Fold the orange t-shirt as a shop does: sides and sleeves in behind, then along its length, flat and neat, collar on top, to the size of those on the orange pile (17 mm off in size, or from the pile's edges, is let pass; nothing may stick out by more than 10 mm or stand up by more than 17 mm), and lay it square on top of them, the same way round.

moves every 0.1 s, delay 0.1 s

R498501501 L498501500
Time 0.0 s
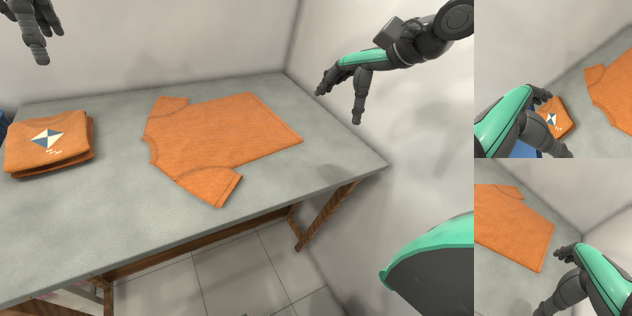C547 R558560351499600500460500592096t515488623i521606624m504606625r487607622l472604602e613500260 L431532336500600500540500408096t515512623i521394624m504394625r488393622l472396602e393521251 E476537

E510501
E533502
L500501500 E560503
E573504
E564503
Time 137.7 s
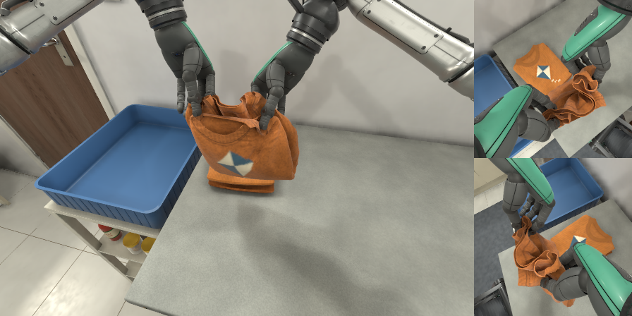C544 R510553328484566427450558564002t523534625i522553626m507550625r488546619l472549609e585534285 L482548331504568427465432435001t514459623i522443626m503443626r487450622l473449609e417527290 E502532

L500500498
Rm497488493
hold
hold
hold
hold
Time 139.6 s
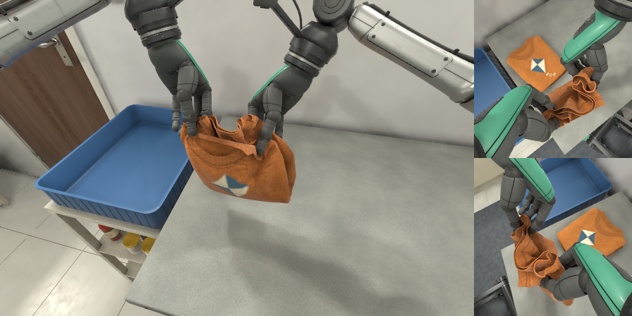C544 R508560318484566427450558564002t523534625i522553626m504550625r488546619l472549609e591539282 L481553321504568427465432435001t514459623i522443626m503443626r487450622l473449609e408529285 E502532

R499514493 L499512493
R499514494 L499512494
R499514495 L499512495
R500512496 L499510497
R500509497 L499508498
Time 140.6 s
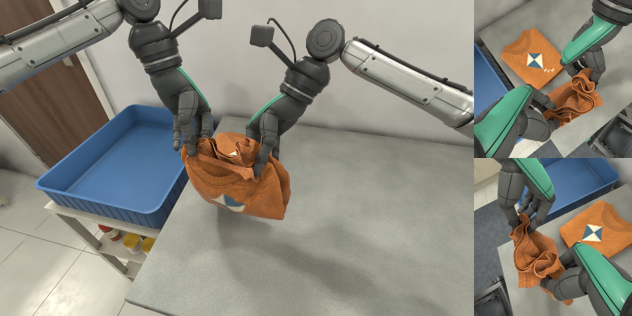C544 R507569316484566427449558564002t523534625i522553626m504550625r488546619l472549609e593543281 L480561319504568427465432435001t514459623i522443626m503443626r487450622l473449609e405533284 E502532

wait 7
R500504499 L500504499
R500507500 L501507500
R501510501 L501510502
R501510502 L501511503
R501509503 L501510504
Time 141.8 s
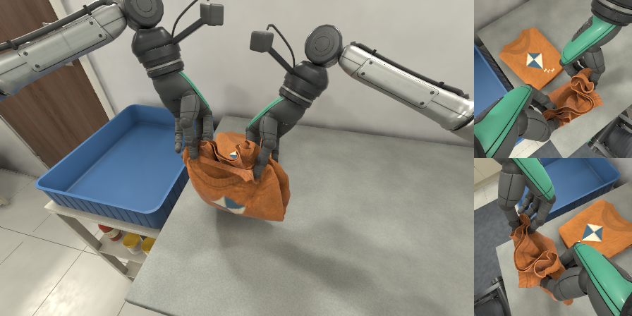C544 R508572317484566427449558564002t523534625i522553626m504550625r488546619l472549609e593544281 L481564320504568426465432436001t514459623i522443626m503443626r487450622l473449609e406534284 E502532

R501507504 L501508505
R502505507 L501506507
R502503509 L501504509
R502501511 L501502512e516497509
R502500513e486496508 L502501514
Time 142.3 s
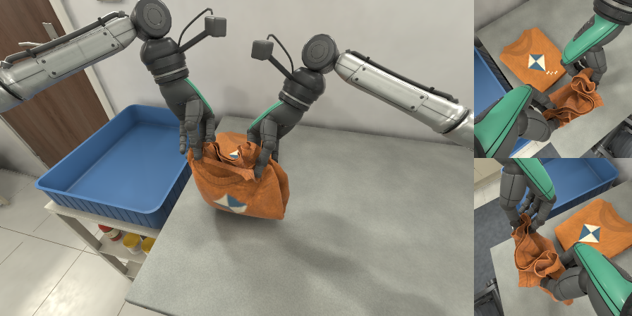C544 R508574321484566427449558564002t523534625i522553626m504550625r488546619l472549609e590545282 L481567324504568426465432436001t514459623i522443626m503443626r487450622l473449609e409534286 E502532

R502501515 L502501516
R502501516 L502501517
R503501516 L502501516
R503500515 L502501516
R502501514 L502502515
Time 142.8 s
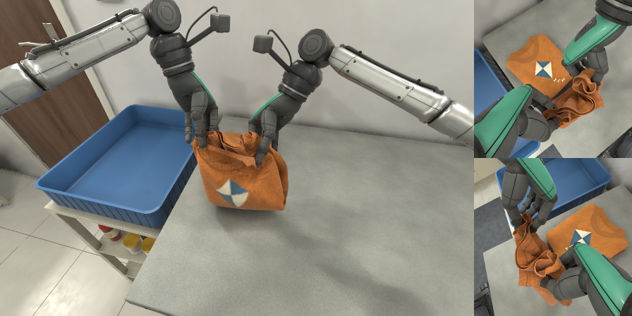C544 R510574330484566427449558564002t523534625i522553626m504550625r488546619l472549609e585543285 L483567334504568426465432436001t514459623i522443626m503443626r487450622l473449609e416533290 E502532

R502501512 L502502514501500500500
R502502511501500500500 L501502513502500500500
R502501510502500500500 L501503513
R502501509502500499500 L501503512502500500500
R502501509502500499500 L502502510503500500500
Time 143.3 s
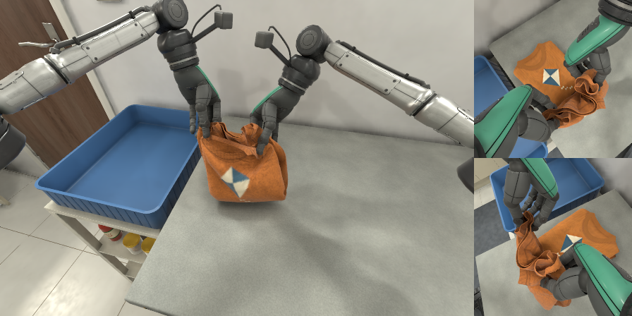C544 R511575338484567428449557565002t523534625i522553626m504550625r488546619l472549609e580542287 L484568343504569427465433435001t514459623i522443626m503443626r487450622l473449609e424532292 E502532

R502502507502500500500 L501502508
R501502505502500500500 L500502507502500500500
R501502504502500500500 L501502505502500500500
R501501503 L501502504
hold
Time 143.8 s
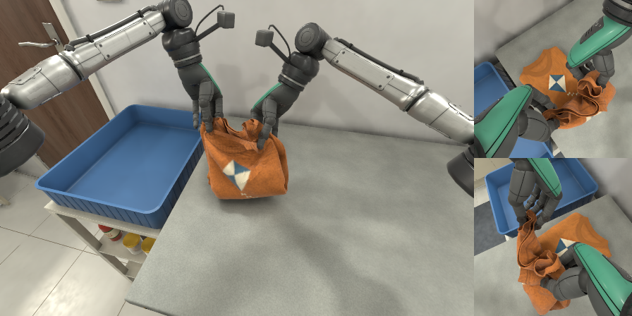C544 R511576343484570430450555566002t523534625i522553626m504550625r488546619l472549609e578541288 L484569349504571430464436432001t514459623i522443626m503443626r487450622l473449609e428532293 E502532

hold
R500500498
hold
hold
hold
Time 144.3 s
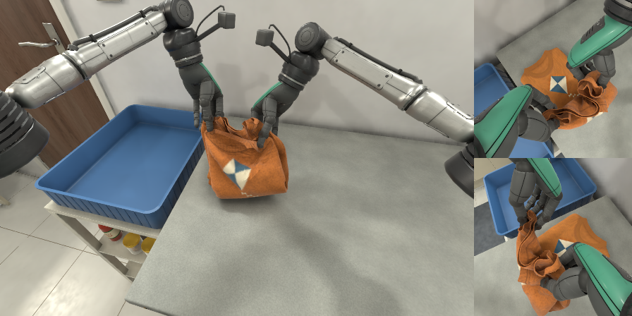C544 R511576343484570430450555566002t523534625i522553626m504550625r488546619l472549609e578541288 L484570349504571430465436432001t514459623i522443626m503443626r487450622l473449609e428532293 E502532

hold
hold
L500500498
hold
hold
L499501497
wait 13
L499500498
R499501498501500500500 L499500500501500500500
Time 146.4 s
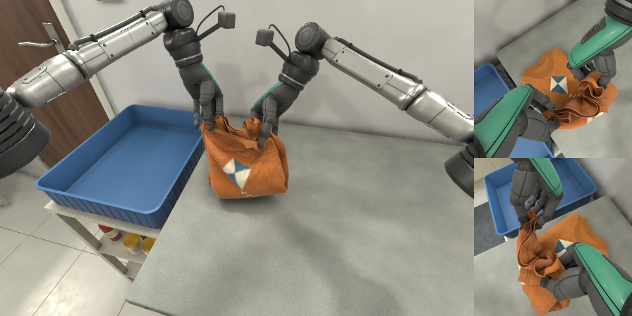C544 R511576343484570430450555566002t523534625i522553626m504550625r488546619l472549609e578541288 L484570350504571430465436432001t514459623i522443626m503443626r487450622l473449609e429532293 E502532

R498501499 L499500502502500500500
R498502499 L499500503
R497502499501500500500 L499500504502500499500
R497502499 L499500504502500499500
R497501499501500499500 L499500504502500500500
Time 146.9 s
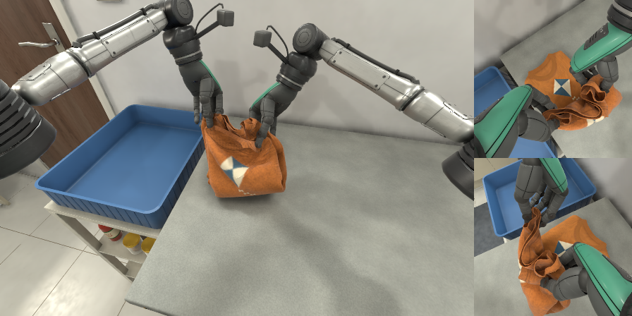C544 R510576344484571431450554567002t523534625i522553626m504550625r488546619l472549609e577541288 L484569354505573432464438430001t514459623i522443626m503443626r487450622l473449609e431531294 E502532

R497501499501500499500 L498500504503500500500
R497501499501500500500 L498500504
R497501499501500500500 L499500503502499500500
R498501499501500500500 L499500501502500500500
R498501499501500500500 L498500500
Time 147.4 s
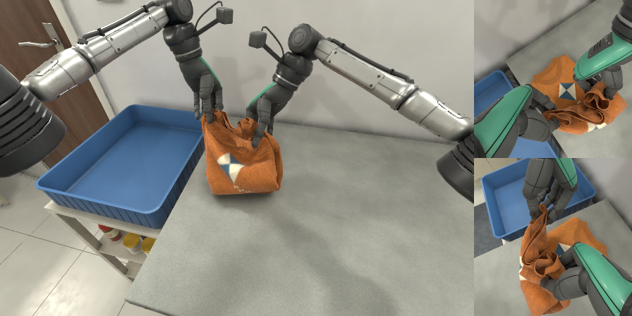C544 R508577345485572432450553568002t523534625i522553626m504550625r488546619l472549609e575541289 L483569358505576435464440428001t514459623i522443626m503443626r487450622l473449609e434530294 E502532

R499501498
hold
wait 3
R501501497
hold
hold
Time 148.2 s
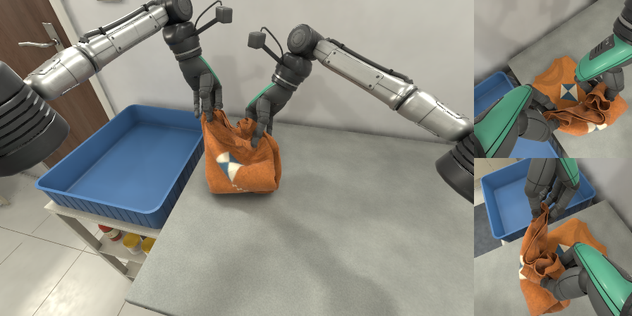C544 R508577345485572433450553568002t523534625i522553626m504550625r488546619l472549609e575541289 L483569358505576435464441428001t514459623i522443626m503443626r487450622l473449609e435530294 E502532

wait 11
R501501499501500500500 L500501497502500500500
R501501502503500500500 L500502500504500500500
R502502505504500499500 L500503503505500499500
R503502506504500499500 L501504504506500499500
R503503507504500500500i496470484 L501505505507500499500
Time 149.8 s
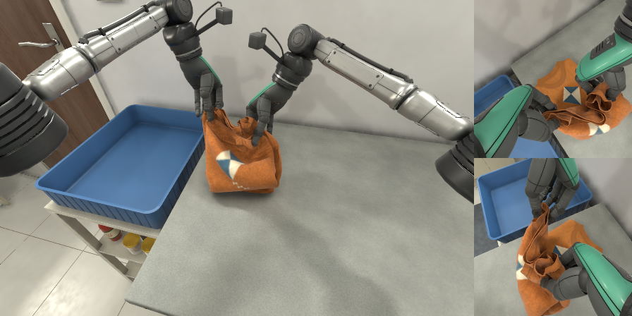C544 R509578348485575436450550571002t523534625i522553626m504550625r488546619l472549609e575541289 L484570361505580440463446424001t514459623i522443626m503443626r487450622l473449609e434530294 E502532

R503504508505500500500 L501506506507499499500
R502505508506500499500 L501507507507499499500
R503506508506500499500 L501508508508500499500
R503506508505500499500 L501509508508500500500
R503507508505500499500 L501510507507500500500
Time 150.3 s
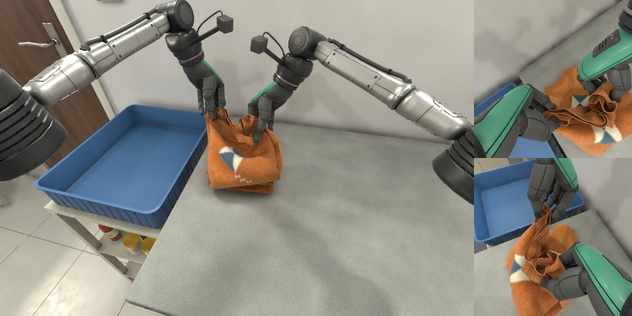C544 R510580354486581443451544575002t523535625i521554627m504550625r488546620l472549609e574541289 L485574368507587451463457418001t514458623i522443626m503443626r487450622l473449609e433532294 E502532

R502506507505500500500 L501509505506500499500
R503506505504500500500 L501509504506500499500
R503506504503500499500e486497504 L501508503505500500500e513501502
R502505502502500499500 L500506502504500500500
L499502500
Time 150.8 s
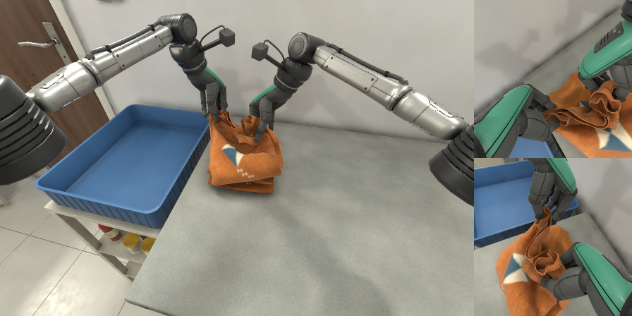C544 R511583359487585449451540578002t523535625i521554627m504550625r488546620l472549609e573540289 L486578372507591459463465414001t514458623i522443626m503442626r487450622l473449609e432533294 E502532

hold
hold
hold
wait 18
R500501495 L499500493
R500501492499500500500 L499500490499500500500
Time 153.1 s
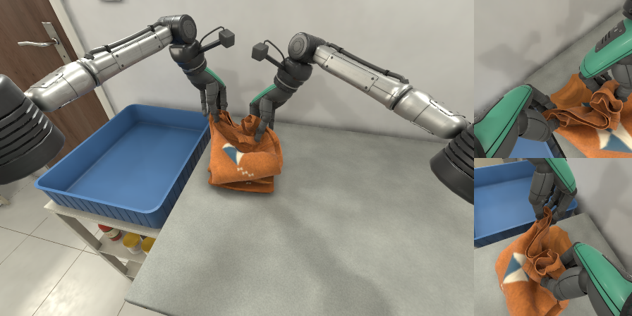C544 R511583359486585449451539578002t523535625i521554627m504550625r488546620l472549609e574540289 L486579372507591460463465414001t514458623i522443626m503442626r487450622l473449609e431533294 E502532

R500500488 L498500487498500500500
R499499486498500500500 L498500486497500500500
R499500486498500501500 L498500485497499500500
R499500486497500501500 L497499484496500500500
R498499486497500500500 L498497485495500501500
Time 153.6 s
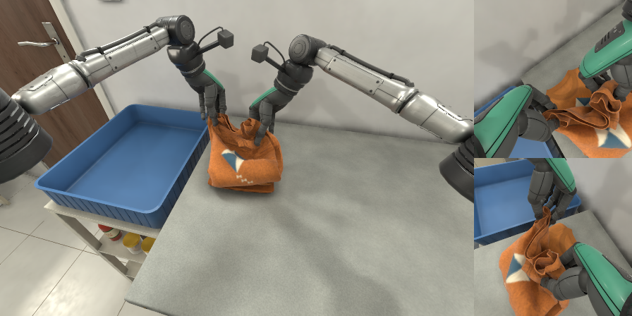C544 R511583353486583446451541577002t523535625i521554627m504550625r488546620l472549609e578542288 L485578366508589456463461415001t514458623i522443626m503443626r487450622l473449609e427534293 E502532

R498498487497500500500 L498496486495500501500
R499497488497499500500 L499494487496500500500
R500496490497500500500 L498493488496500500500
R499495492498500500500 L499493490496500500500
R499496493498500500500 L499495492497500500500
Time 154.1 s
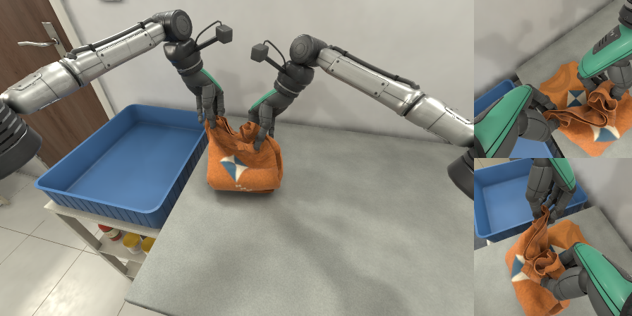C544 R510581348486580442451545574002t523535625i521554627m504550625r488546619l472549609e579542287 L484575361507585448463454419001t514458623i522443626m503443626r487450622l473449609e426533293 E502532

L499497494
hold
R500500497
hold
hold
hold
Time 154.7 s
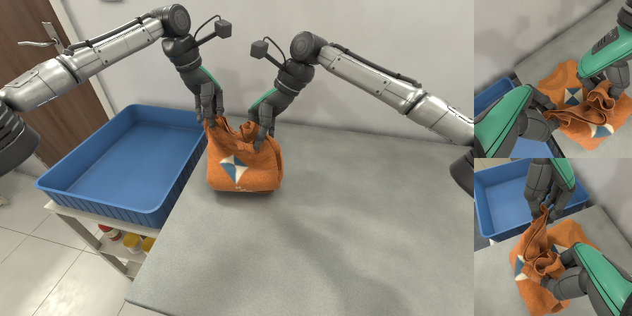C544 R510581347486579441451546574002t523535625i521554627m504550625r488546619l472549609e579542287 L484574359507584447463452420001t514458623i522443626m503443626r487450622l473449609e425532293 E502532

hold
R500500498
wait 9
R500500494499500500500 L499500493498500500500
R499500490498500501500 L499500489497500501500
R499500487497500501500 L499499486496500501500
R500499485497500500500 L499498483496500500500
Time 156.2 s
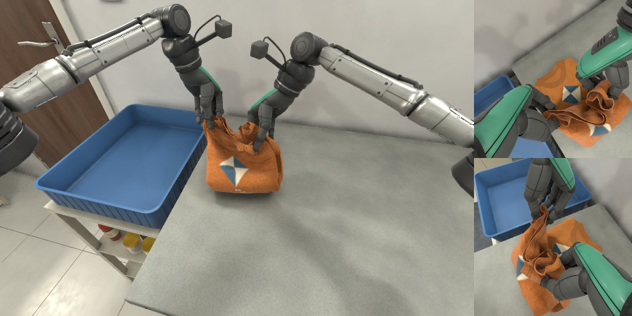C544 R509580344485577438450548572002t523535625i521554627m504550625r488546619l472549609e581542287 L484574356506582444464449422001t514458623i522443626m503443626r487450622l473449609e424533292 E502532

R499497484496500500500 L498496482495500500500
R498496484496500500500 L497494481494500501500
R498496484495500501500 L498493480494500501500
R499494484495500501500 L498491479493500500500e505497501
R499491484495500500500 L498488478492500500500e505495501
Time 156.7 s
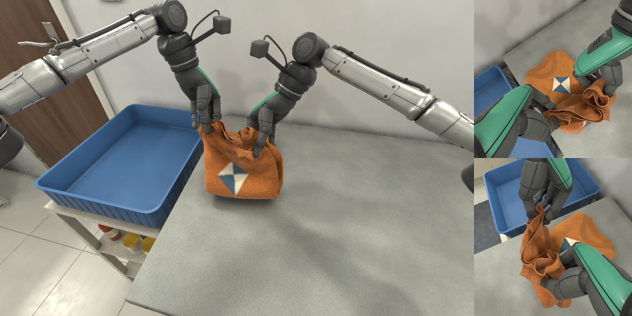C544 R509578337484572433450553569002t523535625i521554627m504550625r488546619l472549609e583543285 L483571347505576435465441428001t514458623i522443626m503443626r487450622l473449609e420532291 E502532

R499487485494499500500 L498484477493500500500
R499484487494500501500 L498482479493501501500
R498480489496500501500e493492504 L499479483494501501500
R500480492498500500500e492490504 L500479488496500500500
R500480496e490491505 L500479493498500500500
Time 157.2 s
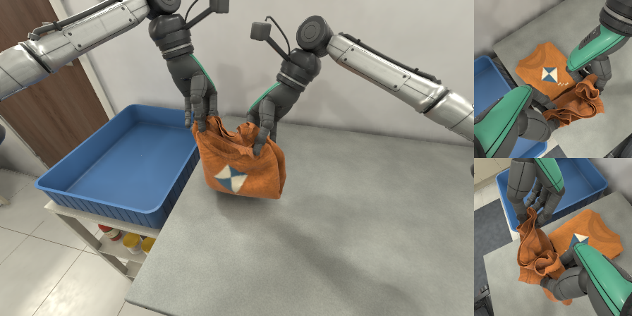C544 R508569331484567427450558564002t523535625i521553627m504550625r488546619l472549609e584540285 L482560338505569427465433435001t514458623i522443626m503443626r487450622l473449609e418529290 E502532

R500480499499500500500e488490505 L499479497
R500482500 L500480498
R500481501 L500480499
R501483501 L500483499
R501485502 L500485499
